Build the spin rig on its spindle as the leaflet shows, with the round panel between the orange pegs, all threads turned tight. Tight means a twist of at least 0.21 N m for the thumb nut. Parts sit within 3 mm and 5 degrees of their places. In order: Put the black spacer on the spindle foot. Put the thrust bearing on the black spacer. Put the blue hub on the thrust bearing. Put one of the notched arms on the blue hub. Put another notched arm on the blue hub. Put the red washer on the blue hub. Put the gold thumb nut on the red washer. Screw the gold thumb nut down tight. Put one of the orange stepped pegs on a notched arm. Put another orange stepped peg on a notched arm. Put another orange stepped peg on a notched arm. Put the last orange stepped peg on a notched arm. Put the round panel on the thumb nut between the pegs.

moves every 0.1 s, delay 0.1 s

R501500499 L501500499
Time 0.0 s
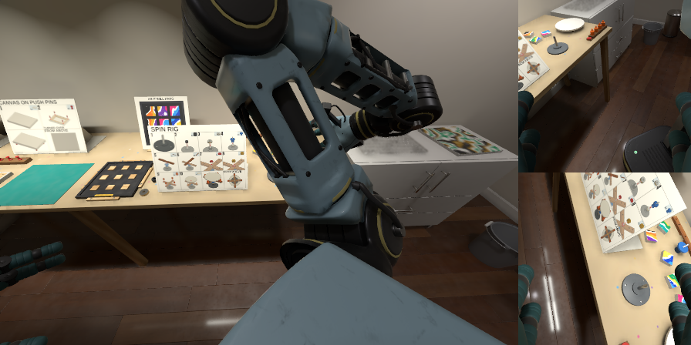C543 R533569344441570539520466592112t519434631i519566631m481566631r481434631e496505306 L426577263574545550554506416112t519566631i519434631m481434631r481566631e410593175 E446543

hold
R502501498500500499500
R504503497499499496500
R507505495498498493500e493509506
R510508493497497490500e490514510
R513511491497496487500e488518513
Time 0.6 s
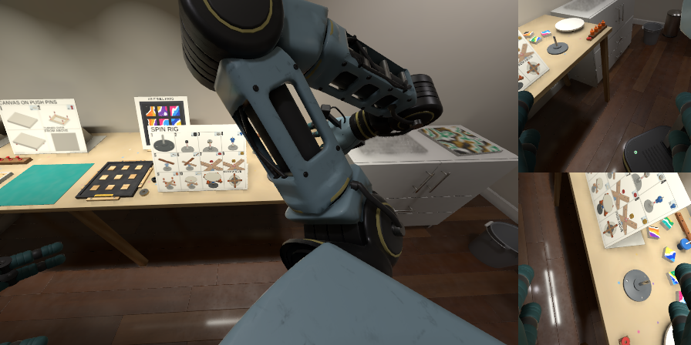C543 R534570343444573538517466592112t519434631i519566631m481566631r481434631e495506306 L426577263574545550554506416112t519566631i519434631m481434631r481566631e410593175 E446543

R516512489496495484500e486522513
R520513486494494481500e484527516
R523513482492493479500e482533518 L501499499
R526512479491491476500e482539519
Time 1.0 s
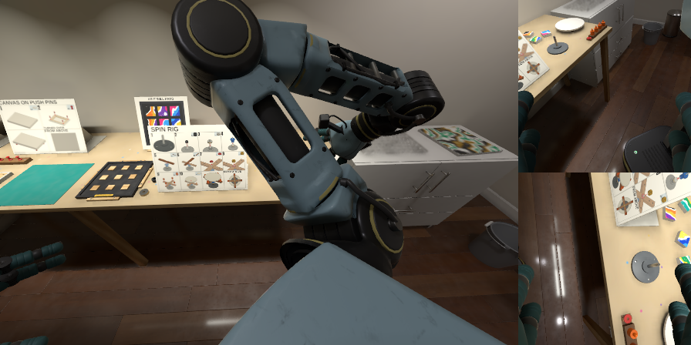C543 R540574339456584531506468595112t519434631i519566631m481566631r481434631e491512310 L426577263574545550554506416112t519566631i519434631m481434631r481566631e410593175 E446543

R529511477489490474500e480545520
R531508474487488471500e482551519
R532503471484486469500e483557518
R533498469482485468500e486564518
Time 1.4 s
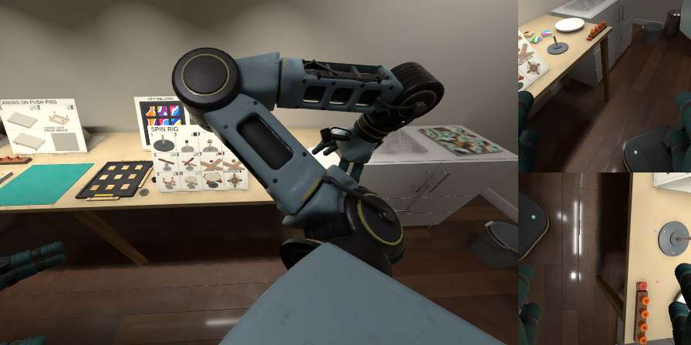C543 R549578332480596517487480597112t519434631i519566631m481566631r481434631e486525317 L426577263574545550554506416112t519566631i519434631m481434631r481566631e410593175 E446543

R533491468479484467500e489569516
R534482469479485465500e494573514
R533467476482489460500e502579512
R530447488491494453500e509581510
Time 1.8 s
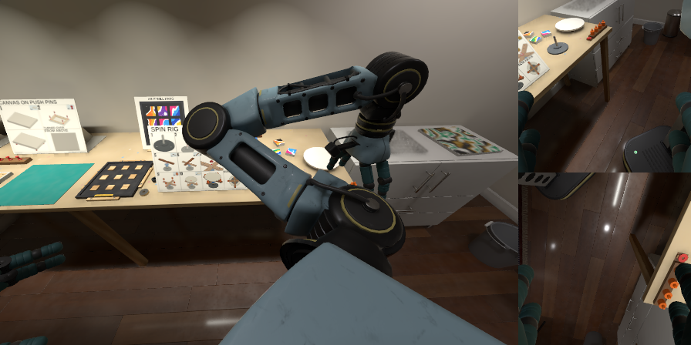C543 R563573320522597495468512594112t519434631i519566631m481566631r481434631e482551323 L426577263574545550554506416112t519566631i519434631m481434631r481566631e410593175 E446543

R521427502502496445500e516582507
R504413512510494439500e524581503
R481407518514490435500e531581499
R453409521514484432500e539580494
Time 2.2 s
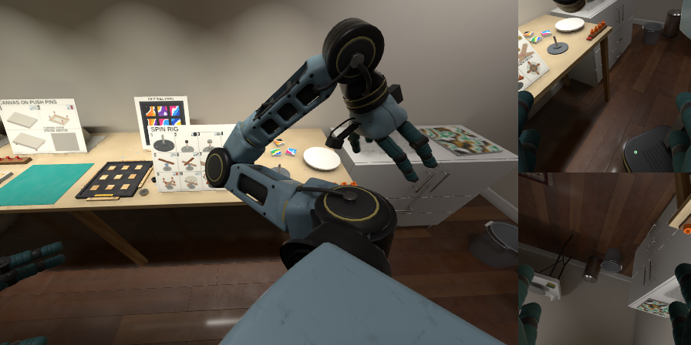C543 R568551322569572501474524594112t519434631i519566631m481566631r481434631e486570325 L426577263574545550554506416112t519566631i519434631m481434631r481566631e410593175 E446543

R425420523512479430500e546578488
R399440522509473428500e555575482
R378467519505468428500e563570477
R362500512500463428500e570563473
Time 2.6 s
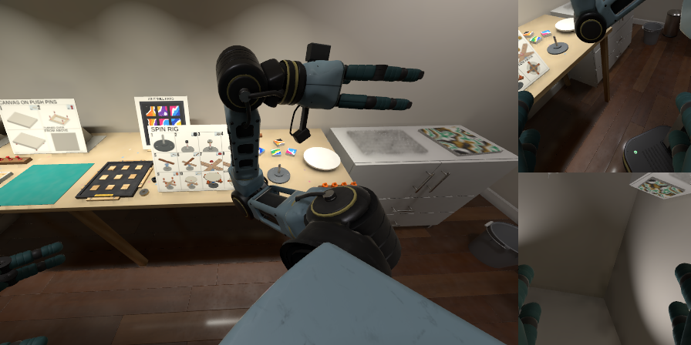C543 R545524329596503528473531591112t519434631i519566631m481566631r481434631e499595323 L426577263574545550554506416112t519566631i519434631m481434631r481566631e410593175 E446543

R354535502496459426500e578554469
R353559499494456421500e589541471
R358566506497455417500e596523480
R370565515502454420500e594503492
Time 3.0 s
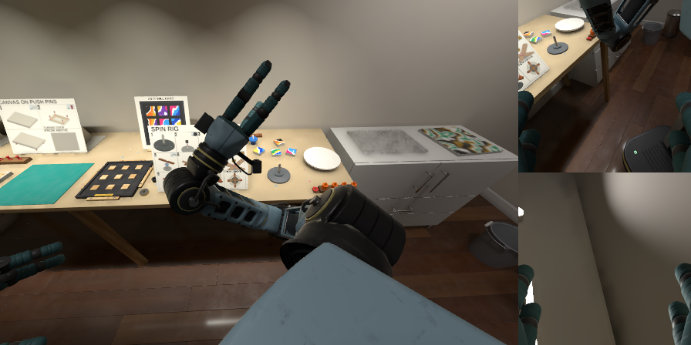C543 R497531332548438562472557577112t519434631i519566631m481566631r481434631e523613314 L426577262574545550554506416112t519566631i519434631m481434631r481566631e410593175 E446543

R383568519504452426500e587487502
R398578512502449434500e579476508
R414584495500446440500e568469513
R428578469500444448500e551466518
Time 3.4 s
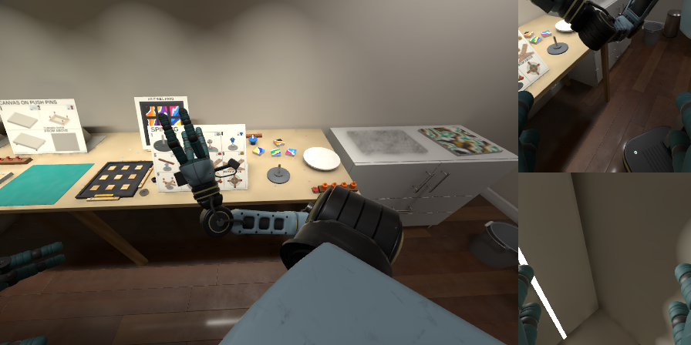C543 R453556336448436556487571570112t519434631i519566631m481566631r481434631e555611314 L426577263574545550554506416112t519566631i519434631m481434631r481566631e410593175 E446543

R439558441507442456500e528468526
R448534417516442465500e504471533
R458522406525444469500
R471523408531449470500e477472540
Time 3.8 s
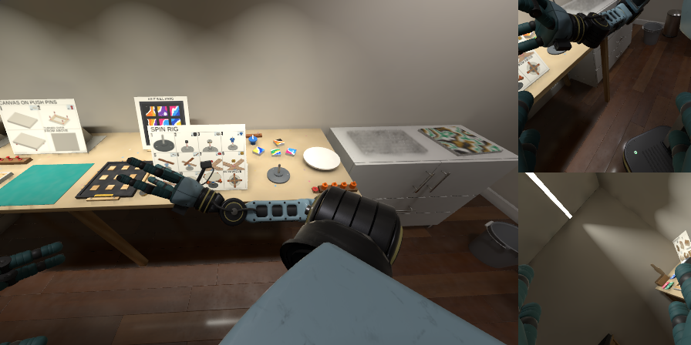C543 R435571316409461510477570568112t519434631i519566631m481566631r481434631e561604320 L426577263574545550554506416112t519566631i519434631m481434631r481566631e410593175 E446543

R484532423535456468500e475470539
R496543444537464466500e476470534
R504549467537472464500e477468531
R511551488536480464500e480468527
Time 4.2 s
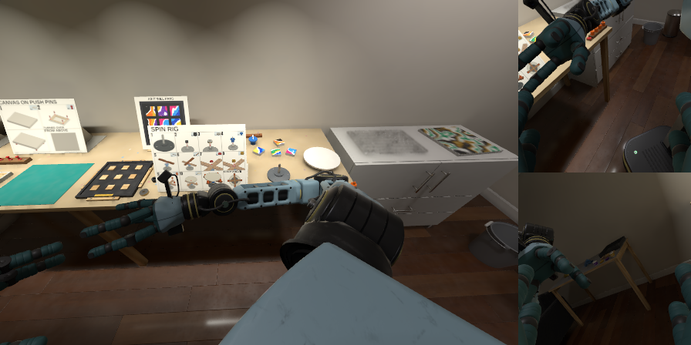C543 R430582291409499458463553577112t519434631i519566631m481566631r481434631e554595331 L426577263574545550554506416112t519566631i519434631m481434631r481566631e410593175 E446543

R516550508534488465500e484469523
R519545525533494466500e487470520
R520538537531500469500e489472516
R521530543528503471500e491476513
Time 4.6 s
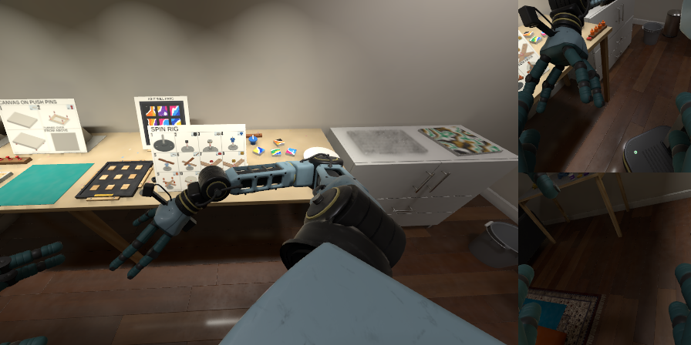C543 R436601295427552457469531590112t519434631i519566631m481566631r481434631e549583340 L426577263574545550554506416112t519566631i519434631m481434631r481566631e410593175 E446543

R522522546525506475500e493478510
R521515545522508478500e494480509
R520510542520509481500e496484507
R518505537517509485500e496486505
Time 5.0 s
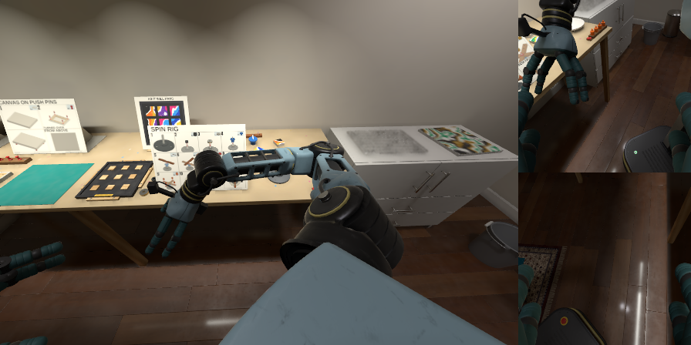C543 R442608308439576476480515597112t519434631i519566631m481566631r481434631e548578343 L426577262574545550554506416112t519566631i519434631m481434631r481566631e410593175 E446543

R515502531514508488500e497489504
R512500523510506491500
R508499516507504494500
hold
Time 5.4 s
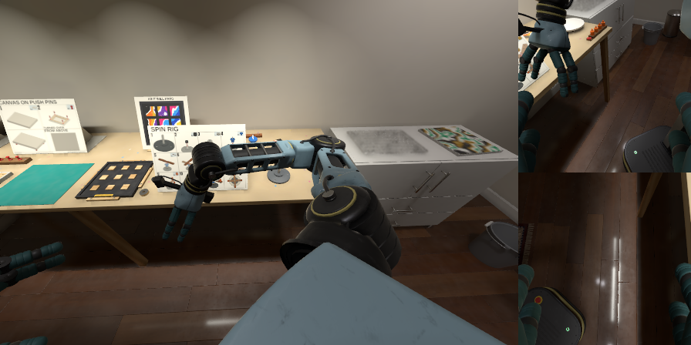C543 R447609319449586494490501599112t519434631i519566631m481566631r481434631e547573344 L426577262574545550554506416112t519566631i519434631m481434631r481566631e410593175 E446543

hold
hold
R501500499
hold
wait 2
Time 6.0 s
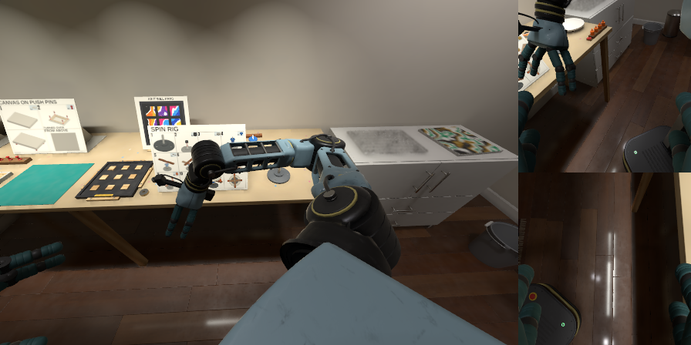C543 R447609320450587495491500600112t519434631i519566631m481566631r481434631e547573344 L426577262574545550554506416112t519566631i519434631m481434631r481566631e410593175 E446543

hold
R501499499
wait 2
R501499499 E504500
E522500
E552500
E586500
E615500
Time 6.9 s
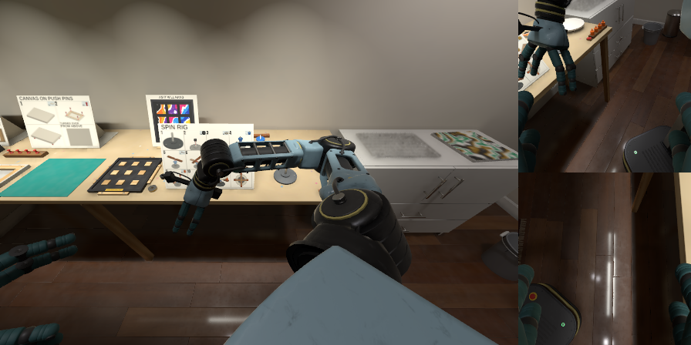C543 R455609324450586499499500600112t519434631i519566631m481566631r481434631e556573340 L429577269578545544547506412112t519566631i519434631m481434631r481566631e406593183 E450543

E632500
E635499
E622499
E596500
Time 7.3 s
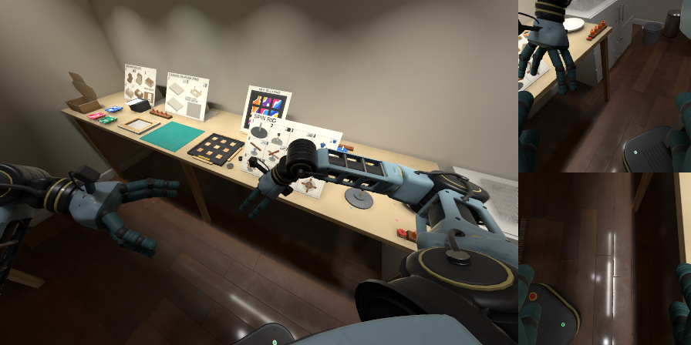C543 R509609336456586524549500587112t519434631i519566631m481566631r481434631e605573300 L459577301589545500497506400112t519566631i519434631m481434631r481566631e396593238 E480543

R500499498 E560500
hold
hold
hold
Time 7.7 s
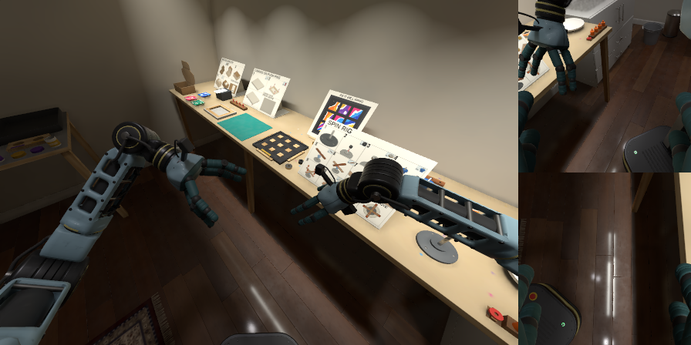C543 R544609328467586538575500566112t519434631i519566631m481566631r481434631e623573262 L485577312584545470464506407112t519566631i519434631m481434631r481566631e406593273 E500543

hold
hold
hold
R490503495500497500500t500504500i500495500m500495500r500505500 L496511503501497503500t500495500i500505500m500505500r500495500
R479506490500494500500t500512500i500488500m500488500r500512500 L492523508502493507500t500488500i500512500m500512500r500488500
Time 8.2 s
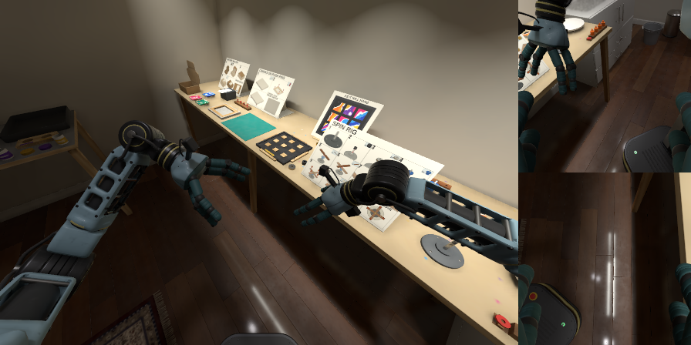C543 R545609328467586538575500566112t519435631i519565631m481565631r481435631e623573261 L486578312584545470464506407112t519565631i519435631m481435631r481565631e406593273 E500543

R463508484500489500500t500512500i500488500m500488500 L485537514503489512500t500488500i500512500m500512500r500488500
R452509480500485500500t500511500i500489500m500489500r500511500 L481547518503486515500t500489500i500511500m500511500r500489500
R445509477500483500500t500511500i500489500m500489500r500511500 L478553520503484518500t500489500i500511500m500511500r500489500
R442509475500482500500t500511500i500489500m500489500r500511500 L479556520502483519500t500489500i500511500m500511500r500489500
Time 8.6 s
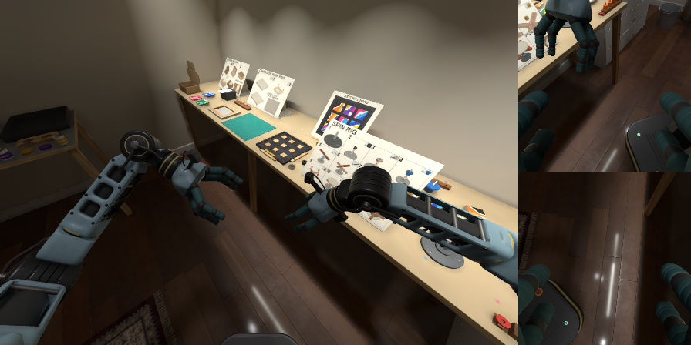C543 R534612323463587533567500574088t519449631i519552631m481552631r481448631e620577266 L482589317581556480474504404088t519551631i519448631m481448631r481552631e402593270 E500543

R442510475500482500500t500511500i500489500m500489500r500511500 L481558518502482519500t500489500i500511500m500511500r500489500
R442513475500482500500t500511500i500489500m500490500r500511500 L484558516501483519500t500489500i500511500m500511500r500489500
R445518476500482500500t500504500i500491500m500491500r500510500 L488554512500484517500t500489500i500511500m500511500r500489500
R448523477500482500500t500504500i500496500m500496500r500504500 L492545508500487515500t500495500i500511500m500511500r500489500
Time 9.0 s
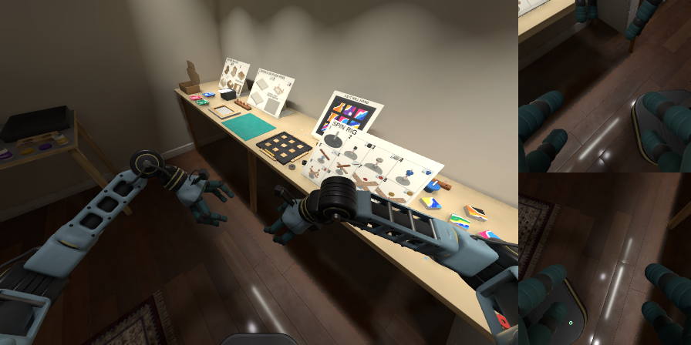C543 R515616315457587525551500586061t519463631i519539632m481540632r481460632e610584275 L475609324570572495492501400060t519537631i519460631m481460631r481539631e399593265 E500543

R457525480500484501500t500501500i500500499m500500499 L495530504500491510500t500495500i500505500m500505500r500495500
R467524484500487501500t500507499i500492499m500492499r500508499 Li500505500m500505500r500495500
R480517490500492501500t500501500i500499500m500499500r500501500 Lt500493498i500508498m500508498r500492498
Rt500507499i500489499m500489499r500510498 Lt500499499i500502499m500502499r500498499
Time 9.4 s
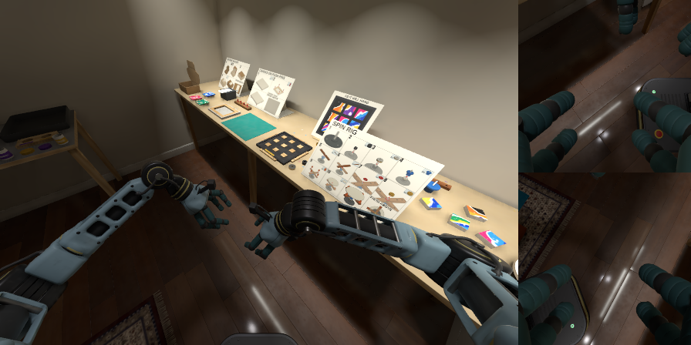C543 R501624308453587517534500594050t519467631i519533631m481534631r481467631e599591280 L473619325562579501502500400044t519530631i519470631m481470631r481530631e398594263 E500543

Rt500498500i500501500m500501500r500498500
Rr500498500 Lt500502501m500498501
Li500499501r500501501
R501500499
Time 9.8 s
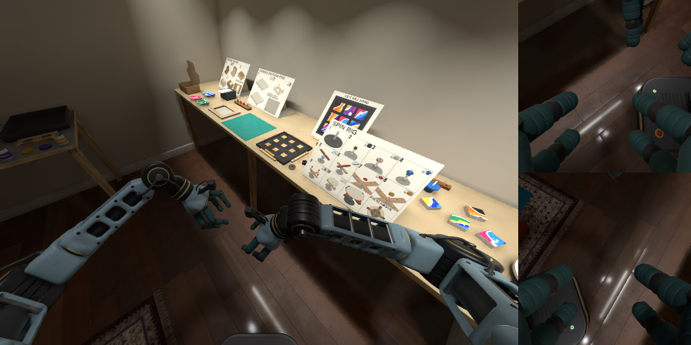C543 R500625308453587517533500594052t519466631i519534631m481534631r481466631e598592280 L473619325562579501502500400044t519530631i519470631m481470631r481530631e398594263 E500543

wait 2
R501500499 L501499498
hold
L501499498
R501500499
hold
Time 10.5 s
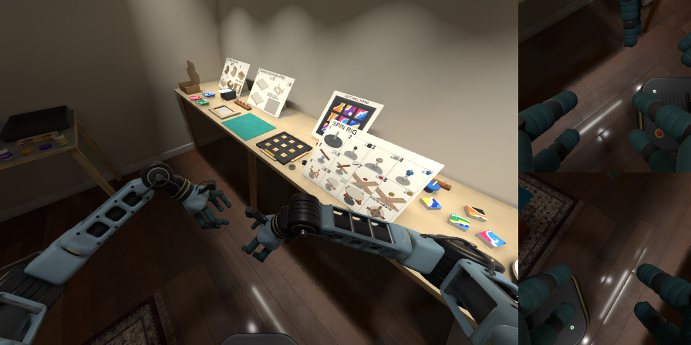C543 R500625308453587517533500594053t519465631i519534631m481534631r481466631e599592280 L474619325562579501502500400044t519530631i519470631m481470631r481530631e398594263 E500543

hold
B501501499
B504504495
B508509489
B513514482
B517519476
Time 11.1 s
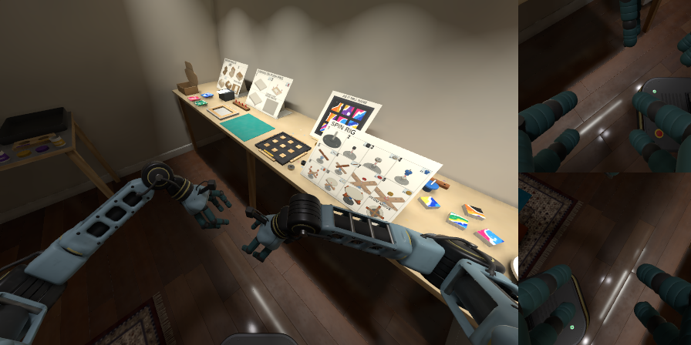C543 R500625309453586517533500594053t519465631i519534631m481534631r481466631e598592281 L473618325561579501502500400044t519530631i519470631m481470631r481530631e397594264 E500543

B522523470
B526527465
B530531460
B533534455
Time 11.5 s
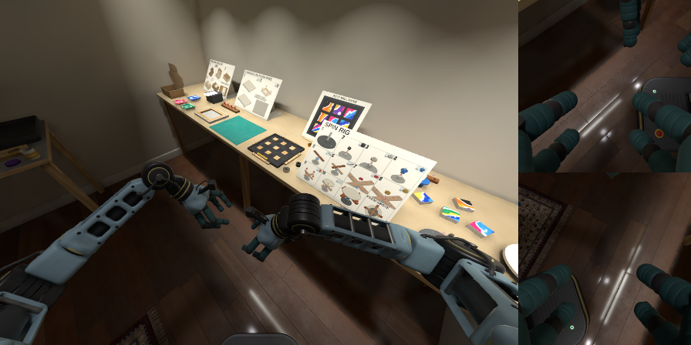C543 R500625309453587517533500594053t519465631i519534631m481534631r481466631e598592280 L474618326562579501502500400044t519530631i519470631m481470631r481530631e398594264 E500543

B537537451
B540541446
B543544442
B546546439
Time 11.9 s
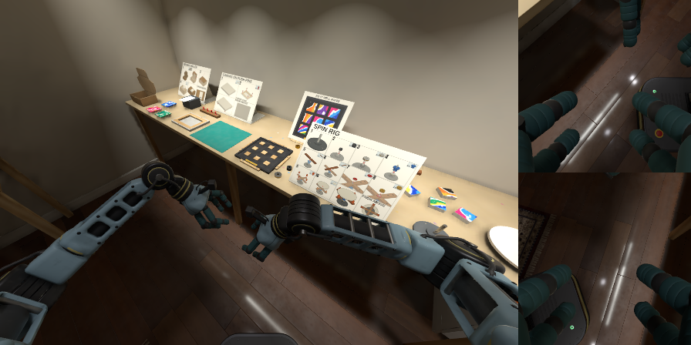C543 R500625309453587517533500594053t519465631i519534631m481534631r481466631e598592280 L474618325562579501502500400044t519530631i519470631m481470631r481530631e398594264 E500543

B548547437
B550549435
B551550433
B552551431
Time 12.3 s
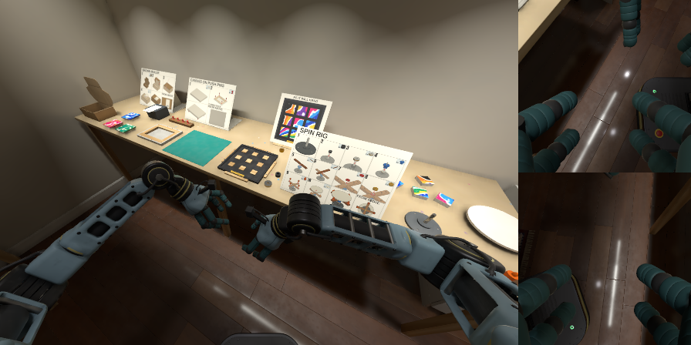C543 R500625309453587517533500594053t519465631i519534631m481534631r481466631e598592280 L474619325562579501502500400044t519530631i519470631m481470631r481530631e397594269 E500543

B553552430
B553552431
B552551431
B551551432
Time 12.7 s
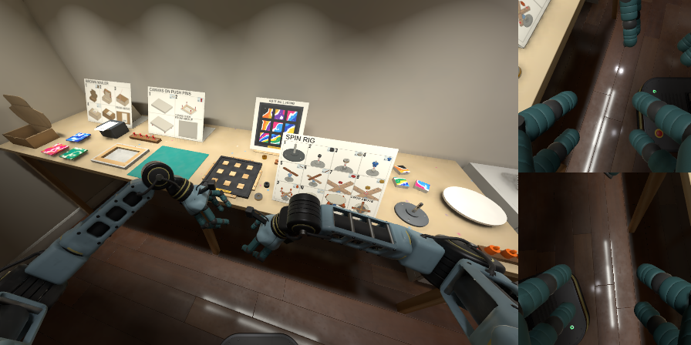C543 R500625308453587517533500594053t519465631i519534631m481534631r481466631e598592280 L474619325562579501502500400044t519530631i519470631m481470631r481530631e397594269 E500543

B550550434
B549548436
B547546438
B544544441
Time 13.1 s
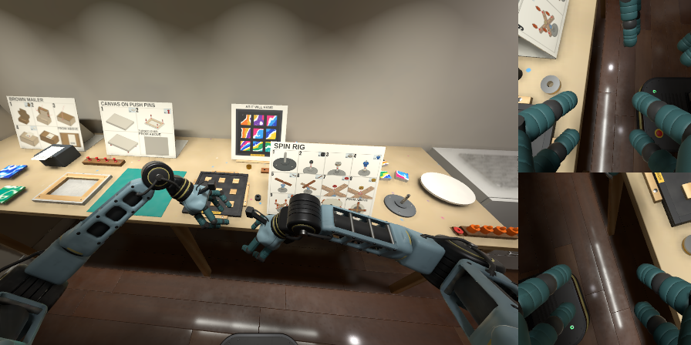C543 R500625308453587517533500594053t519465631i519534631m481534631r481466631e599592280 L474619325562579501502500400044t519530631i519470631m481470631r481530631e399594264 E500543

B541541445
B538539449
B535536454
B531532458
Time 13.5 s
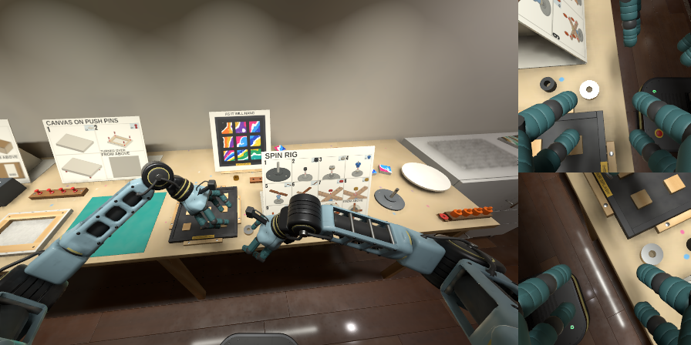C543 R500625308453587517533500594053t519465631i519534631m481534631r481466631e599592280 L474619325562579501502500400044t519530631i519470631m481470631r481530631e398594263 E500543

B527528463
B523524469
B519520475
B514515480
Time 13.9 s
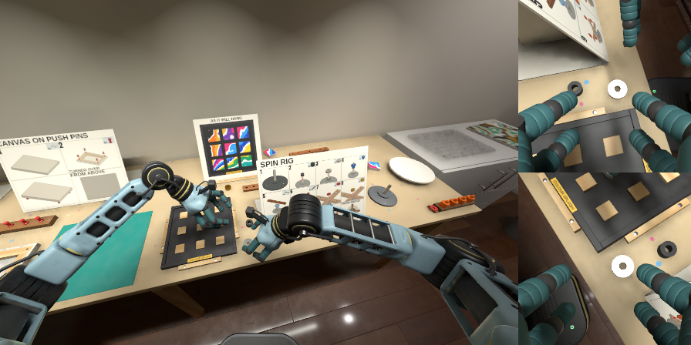C543 R500625308453587516533500594053t519465631i519534631m481534631r481466631e599592279 L474619325562579501502500400044t519530631i519470631m481470631r481530631e398594263 E500543

B509510486
B505506492
hold
hold
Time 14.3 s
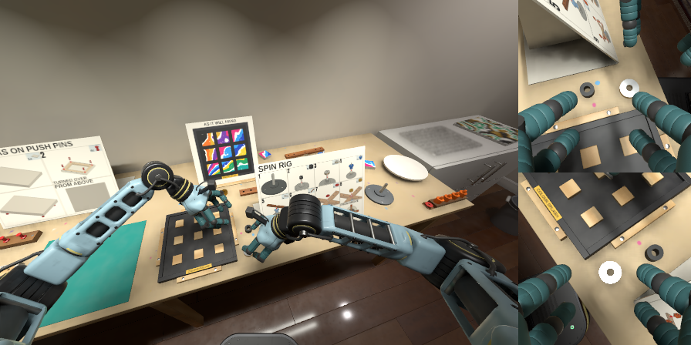C543 R500625308453587516533500594053t519465631i519534631m481534631r481466631e599592279 L474619325562579501502500400044t519530631i519470631m481470631r481530631e398594263 E500543

hold
hold
hold
R496504501500495500500 L489499500500491501500
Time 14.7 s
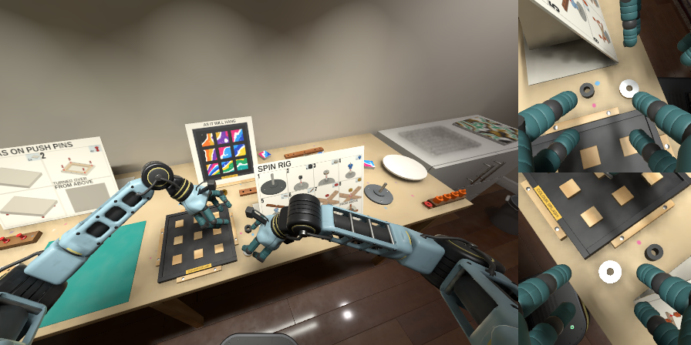C543 R500625308453587517533500594053t519465631i519534631m481534631r481466631e599592280 L474619325562579501502500400044t519530631i519470631m481470631r481530631e398594263 E500543

R491509501500490500500 L477498501500481502500
R485513502500483499500 L461496502500469503500
R479516502500479499500 L450494504499461504500
R477518503500476499500 L443492505498456504500
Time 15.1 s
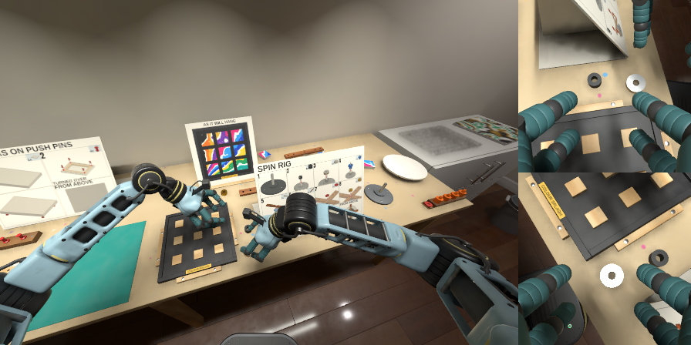C543 R497628309452587510522500598053t519465631i519534631m481534631r481466631e595592282 L465618326558580514524500403044t519530631i519470631m481470631r481530631e390589255 E500543

R478521505500476499500 L441492505498453504500
R485526510500483500500 L442492505498452504500
R493530513 L442493506497452504500
R499524511 L442495506497452503500
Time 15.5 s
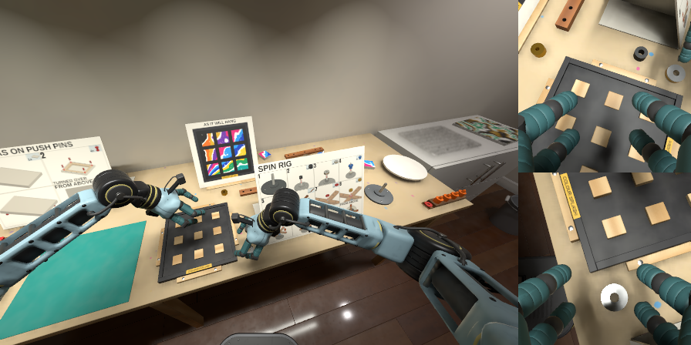C543 R490636311452588498498501600053t519465631i519534631m481534631r481466631e588593285 L446616328540583538569500428044t519530631i519470631m481470631r481530631e381576243 E500543

R501514506501499500500 L444499506496453503500
L451503505497458502500e494481490
L459506504497465502500e498493496
L473506502498477501500e500501498
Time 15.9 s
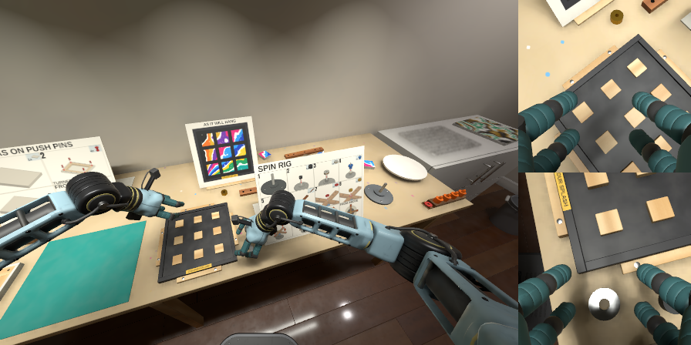C543 R490641313452588498496500600053t519465631i519534631m481534631r481466631e587594285 L428616331516586549595499470044t519530631i519470631m481470631r481530631e378567239 E500543

Le501504500
hold
hold
hold
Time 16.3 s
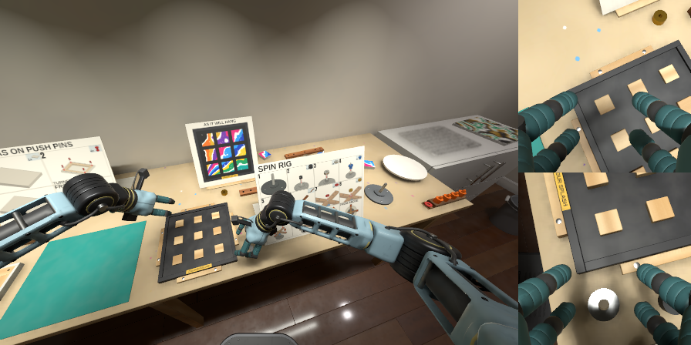C543 R490641313452588498496500600053t519465631i519534631m481534631r481466631e588594285 L423617331509586550599499484044t519530631i519470631m481470631r481530631e378568239 E500543

hold
R501511499
R501523498
R502530498
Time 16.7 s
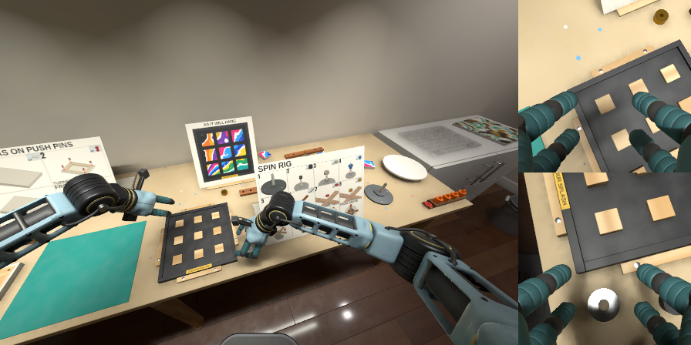C543 R490644313452588498496500600053t519465631i519534631m481534631r481466631e587595284 L423617331508587549599500484044t519530631i519470631m481470631r481530631e378568239 E500543

R502529498
R502520499
R501511499
hold
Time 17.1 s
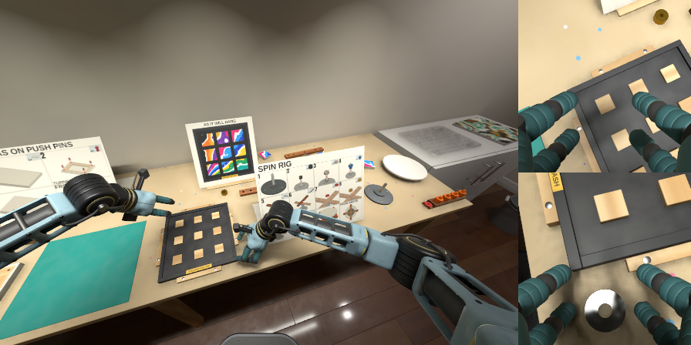C543 R490651313452588498496500600053t519465631i519534631m481534631r481466631e587597283 L423617331508587549599500484044t519530631i519470631m481470631r481530631e378568239 E500543

hold
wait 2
Rm500490501r500510501
Rm500494502r500506502
Rm500493502r500507502
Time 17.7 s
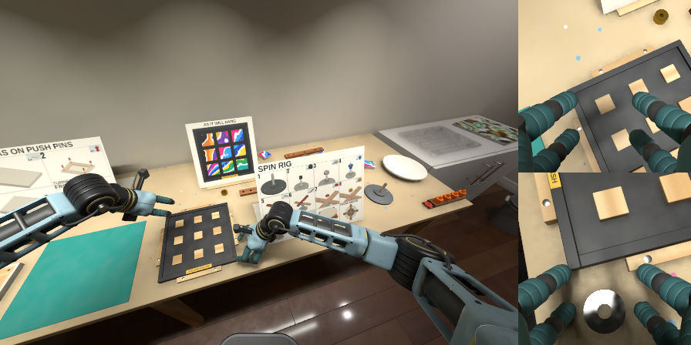C543 R490652313452588498496500600053t519465631i519534631m481530632r481470632e587597283 L423617331508587549599500484044t519530631i519470631m481470631r481530631e378568239 E500543

Rm500492501r500508501
Rm500491500r500509500
Rm500490500r500509500
Rm500489499r500510499
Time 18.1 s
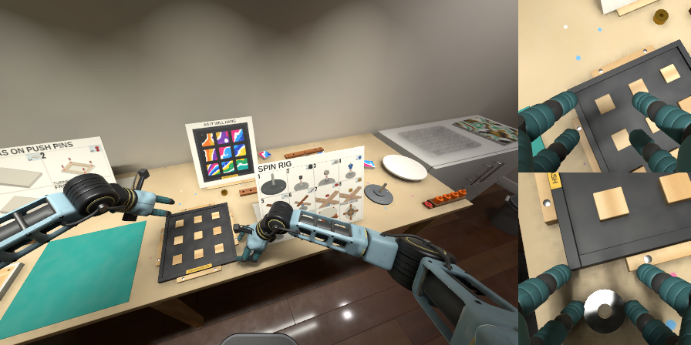C543 R490652313452588498496500600053t519465631i519534631m481525633r481474633e587597283 L423617331508586549599500484044t519530631i519470631m481470631r481530631e378568239 E500543

hold
Rr500511498
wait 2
R501494499 L511503500501509500500
R500487498 L524506500501519500500
R495473493 L539510500502531500500
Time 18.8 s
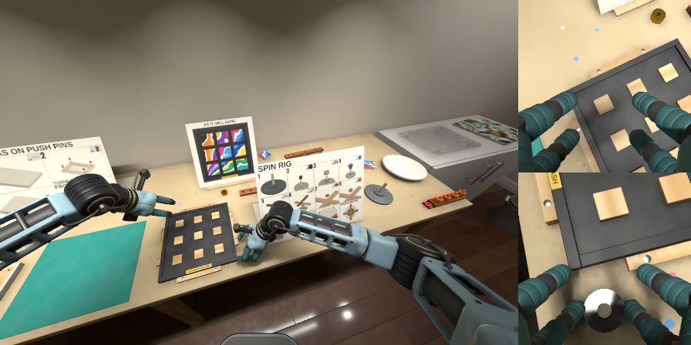C543 R490651313452588498496500600053t519465631i519534631m481524634r481475634e587597283 L424618331510586549598500480044t519530631i519470631m481470631r481530631e378568239 E500543

R491462488r500510499 L550512501503540499500
R498452486 L557514501503545498500
R512449488500502500500 L561514502503548497500
R532455495500507500500 L563514502503549497500
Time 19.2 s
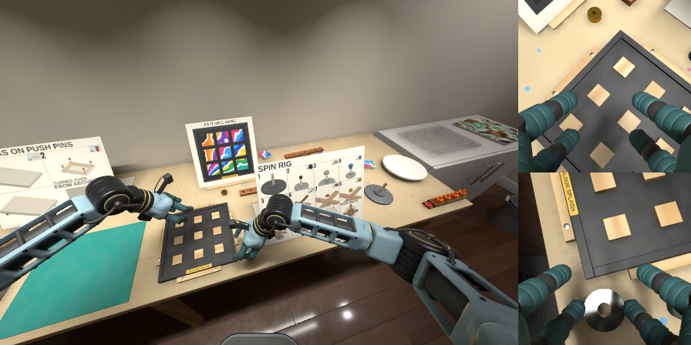C543 R490637309452588499497500600053t519465631i519534631m481524634r481475635e589593285 L442623332534585540577500436044t519530631i519470631m481470631r481530631e384582245 E500543

R548464502500512501500 L563514502503549497500
R559476508499516501500e547486476 L563515502502549497500
R563484511499517500500 L563516502502549497500
R565492513499518500500 L562518501501550496500
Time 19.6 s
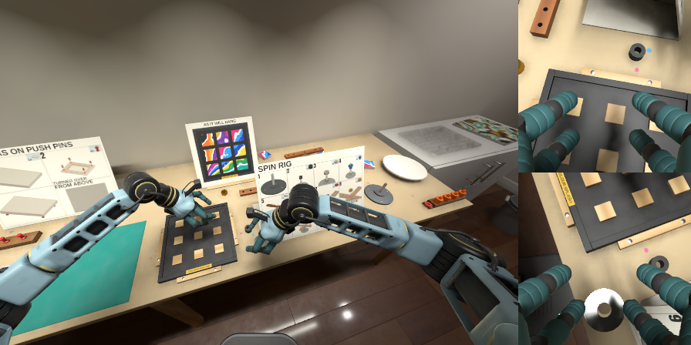C543 R503628311451587505510500600053t519465631i519534631m481524634r481475635e599589282 L460628333551583521539500408044t519530631i519470631m481470631r481530631e391591254 E500543

R566496515500518500500 L562519501501547496500
R566501515500519500500 L563521499501535497500
R564504515500518499500 L563522498501521499500
R556507512500516499500 L557521498
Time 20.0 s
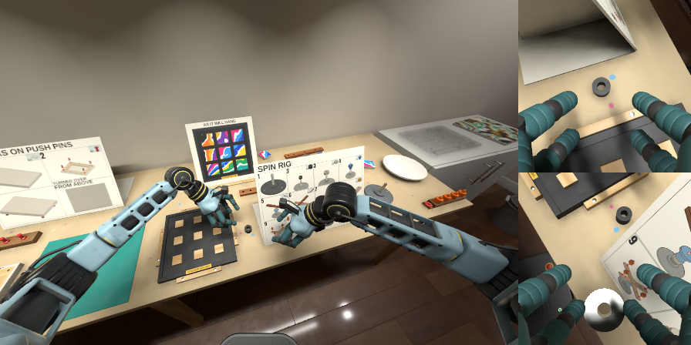C543 R524627316453587515530500595053t519465631i519534631m481524634r481475635e614584270 L480634333559581495492499400044t519530631i519470631m481470631r481530631e406597270 E500543

R545508509500513499500 L546517498501503500500
R529507505 L530511498
hold
R505501501500502500500 L504502499
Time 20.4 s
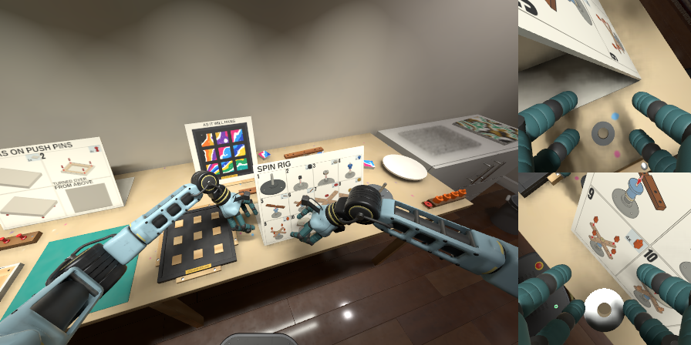C543 R538629320456587521543500590053t519465631i519534631m481524634r481475635e622578261 L494640333558581492486500401044t519530631i519470631m481470631r481530631e417600276 E500543

hold
hold
hold
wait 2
R498499499 L498500499e503503499
